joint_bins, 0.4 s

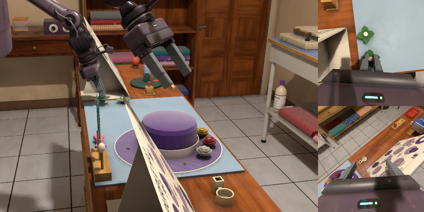R joints 130 20 -124 110 -73 -9 19, 544 -146 314, 58 -27 -77, -42 -91 0, 89. L joints 89 114 -124 119 -37 -16 -93, 294 468 55, 35 2 -94, 5 -100 0, 13. Torso joints 774. Base. Camera 517 -929 546, -1 93 -36, 100 2 2

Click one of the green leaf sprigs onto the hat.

128 128 128 128 128 128 128 207 134 76 135 131 112 112 181 15 128 128 128 128
